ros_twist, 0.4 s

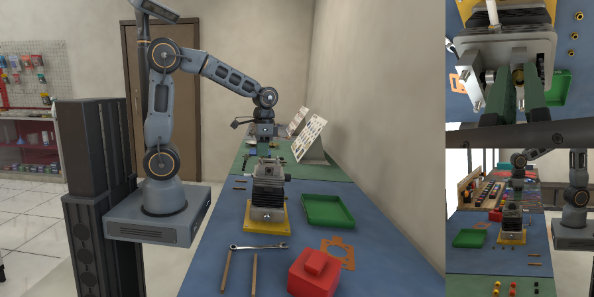R 380 120 235, 0 -1 -100, -13 99 -1, 12. Base. Camera 381 -715 456, -16 96 -25, 99 17 1

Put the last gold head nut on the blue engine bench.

twist: {linear: {x: 0.000, y: 0.000, z: 0.007}, angular: {x: 0.00, y: 0.01, z: 0.02}}
gripper: {position: 0.000}
cmd_vel: {linear: {x: 0.000, y: 0.000}, angular: {z: 0.000}}
